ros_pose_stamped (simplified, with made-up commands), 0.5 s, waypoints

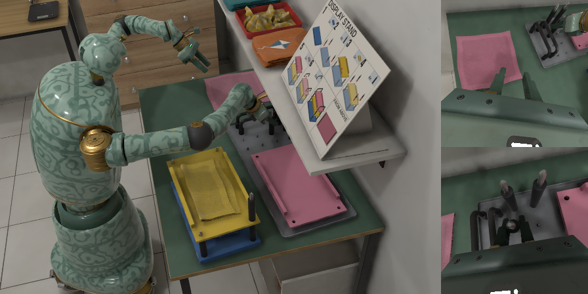R 778 -32 66, 61 7 -79, 12 -99 0, 21. L 575 242 187, 61 -27 -75, -42 -91 -1, 36. Base. Camera 347 -1391 1237, 12 73 -67, 97 -22 -7
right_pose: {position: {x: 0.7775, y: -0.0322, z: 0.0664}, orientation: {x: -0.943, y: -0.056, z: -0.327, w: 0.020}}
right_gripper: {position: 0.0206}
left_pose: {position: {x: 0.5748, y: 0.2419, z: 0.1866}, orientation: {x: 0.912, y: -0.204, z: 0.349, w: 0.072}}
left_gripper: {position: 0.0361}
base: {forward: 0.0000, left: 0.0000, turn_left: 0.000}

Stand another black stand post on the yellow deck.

right_pose: {position: {x: 0.7720, y: -0.0339, z: 0.0841}, orientation: {x: -0.943, y: -0.056, z: -0.327, w: 0.020}}
right_gripper: {position: 0.0000}
left_pose: {position: {x: 0.5749, y: 0.2418, z: 0.1866}, orientation: {x: 0.912, y: -0.204, z: 0.349, w: 0.072}}
base: {forward: 0.0000, left: -0.0001, turn_left: 0.000}
